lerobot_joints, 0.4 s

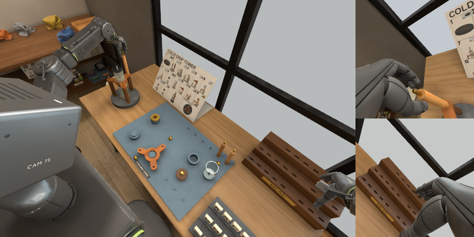R joints 128 80 -115 98 -93 67 -162, 519 -441 335, 0 0 -100, 100 0 0, 81, tips 13 -10 103, 18 89 104, 3 90 105, -11 90 102, -24 88 86. L joints 97 64 -84 53 74 -66 19, 600 589 309, 0 0 -100, -88 -47 0, 32, tips 13 -17 105, 20 -61 105, 6 -62 106, -8 -34 52, -19 -33 47. Torso joints 750. Base. Camera 141 -205 820, 48 39 -78, 66 -75 3
{"right_j1.pos": 128.4, "right_j2.pos": 80.2, "right_j3.pos": -115.0, "right_j4.pos": 97.6, "right_j5.pos": -93.1, "right_j6.pos": 66.5, "right_j7.pos": -162.1, "right_grip.pos": 100, "right_thumb_x.pos": 12.6, "right_thumb_y.pos": -10.4, "right_thumb_z.pos": 103.3, "right_index_x.pos": 17.7, "right_index_y.pos": 89.0, "right_index_z.pos": 104.3, "right_middle_x.pos": 3.3, "right_middle_y.pos": 89.6, "right_middle_z.pos": 105.3, "right_ring_x.pos": -10.5, "right_ring_y.pos": 89.9, "right_ring_z.pos": 102.2, "right_little_x.pos": -23.7, "right_little_y.pos": 87.8, "right_little_z.pos": 85.8, "left_j1.pos": 96.5, "left_j2.pos": 63.7, "left_j3.pos": -83.8, "left_j4.pos": 53.4, "left_j5.pos": 73.5, "left_j6.pos": -66.1, "left_j7.pos": 18.8, "left_grip.pos": 40, "left_thumb_x.pos": 12.9, "left_thumb_y.pos": -17.3, "left_thumb_z.pos": 104.8, "left_index_x.pos": 19.9, "left_index_y.pos": -61.4, "left_index_z.pos": 105.1, "left_middle_x.pos": 5.9, "left_middle_y.pos": -62.2, "left_middle_z.pos": 105.5, "left_ring_x.pos": -8.5, "left_ring_y.pos": -33.9, "left_ring_z.pos": 52.3, "left_little_x.pos": -18.5, "left_little_y.pos": -33.0, "left_little_z.pos": 47.4, "t1.pos": 750.0, "forward.pos": 0.0, "left.pos": 0.0, "turn_left.pos": 0.0}

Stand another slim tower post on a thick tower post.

{"right_j1.pos": 128.4, "right_j2.pos": 80.2, "right_j3.pos": -115.0, "right_j4.pos": 97.5, "right_j5.pos": -93.1, "right_j6.pos": 66.5, "right_j7.pos": -162.1, "right_grip.pos": 100, "right_thumb_x.pos": 12.5, "right_thumb_y.pos": -10.3, "right_thumb_z.pos": 103.3, "right_index_x.pos": 17.8, "right_index_y.pos": 89.0, "right_index_z.pos": 104.3, "right_middle_x.pos": 3.3, "right_middle_y.pos": 89.6, "right_middle_z.pos": 105.3, "right_ring_x.pos": -10.6, "right_ring_y.pos": 89.9, "right_ring_z.pos": 102.2, "right_little_x.pos": -23.7, "right_little_y.pos": 87.8, "right_little_z.pos": 85.8, "left_j1.pos": 98.1, "left_j2.pos": 63.5, "left_j3.pos": -82.0, "left_j4.pos": 66.8, "left_j5.pos": 71.7, "left_j6.pos": -71.7, "left_j7.pos": 25.0, "left_grip.pos": 40, "left_thumb_x.pos": 13.0, "left_thumb_y.pos": -16.8, "left_thumb_z.pos": 104.9, "left_index_x.pos": 19.8, "left_index_y.pos": -61.1, "left_index_z.pos": 105.1, "left_middle_x.pos": 4.9, "left_middle_y.pos": -61.8, "left_middle_z.pos": 105.5, "left_ring_x.pos": -8.5, "left_ring_y.pos": -33.8, "left_ring_z.pos": 54.3, "left_little_x.pos": -17.5, "left_little_y.pos": -32.3, "left_little_z.pos": 50.0, "t1.pos": 749.9, "forward.pos": 0.0, "left.pos": -0.2, "turn_left.pos": 0.0}
